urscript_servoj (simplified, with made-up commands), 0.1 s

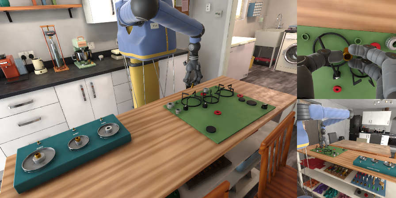R joints 96 22 -112 126 -70 -7 102, 540 -18 112, 1 1 -100, 0 100 1, 8, tips 0 -17 158, 15 13 160, -15 14 160. Torso joints 826. Base. Camera 1282 -837 584, -76 46 -47, 55 83 -7
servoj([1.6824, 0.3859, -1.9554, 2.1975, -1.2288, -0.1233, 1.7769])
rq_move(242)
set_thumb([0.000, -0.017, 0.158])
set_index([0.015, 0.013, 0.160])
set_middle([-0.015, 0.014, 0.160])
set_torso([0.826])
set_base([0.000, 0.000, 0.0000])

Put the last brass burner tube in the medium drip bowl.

servoj([1.7063, 0.4971, -1.9652, 2.2362, -1.2308, -0.1061, 1.7020])
rq_move(255)
set_thumb([0.000, -0.010, 0.155])
set_index([0.015, 0.007, 0.157])
set_middle([-0.015, 0.006, 0.156])
set_torso([0.828])
set_base([0.000, 0.000, 0.0003])
